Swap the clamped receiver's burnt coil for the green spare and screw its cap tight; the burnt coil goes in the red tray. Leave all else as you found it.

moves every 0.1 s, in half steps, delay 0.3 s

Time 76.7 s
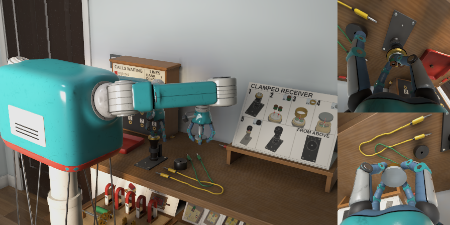C518 R534653630500600500516500599042t500472623i529500622m500528622r473500622e543583560 L486663670499600504417502444009t500511622i576500622m500488623r424500622e415604675

Ri484496494r516496494 Lt500490495m500516491
Ri484496494r516496494
Ri484496494r516496494
Ri484496494r516496494
Ri484496494r516496494 L497498500t500495498m500508496
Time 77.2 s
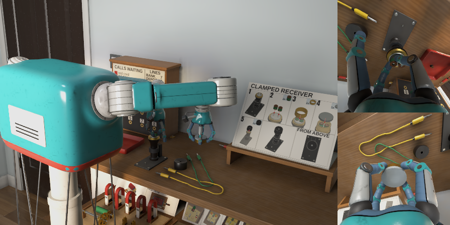C518 R534653630500600500516500599042t500472623i529500622m500528622r473500622e543583560 L486663670499600504417502444009t500511622i576500622m500488623r424500622e415604675

Ri484496494r516496494 Lt500500499m500501500
Ri484496494r516496494 Lt500502500m500499500
Ri484496494r516496494 Lt500503500m500497500
Ri484496494r516496494 Lt500504500m500496500
Ri484496494r516496494 Lt500507500i506500497m500492500r494500497
